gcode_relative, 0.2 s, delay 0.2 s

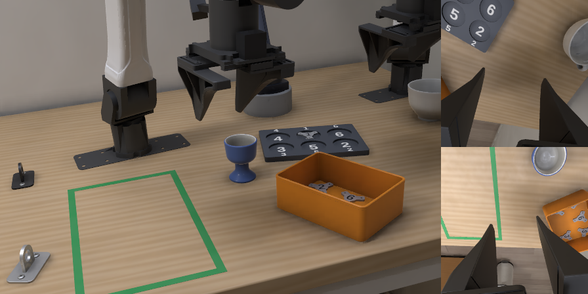R 319 -232 944, -2 -4 -100, -9 100 -4, 56. L 265 90 945, -7 6 -100, -2 100 6, 75. Camera 945 -476 1178, -86 33 -40, 39 92 -7

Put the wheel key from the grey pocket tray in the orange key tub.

T1 G91 G1 X-24.7 Y38.0 Z-5.6 A-1.1 B-2.9 C-1.4 S32.6
T2 G91 G1 X-1.0 Y29.4 Z3.0 A-0.4 B0.1 C0.1 S75.0
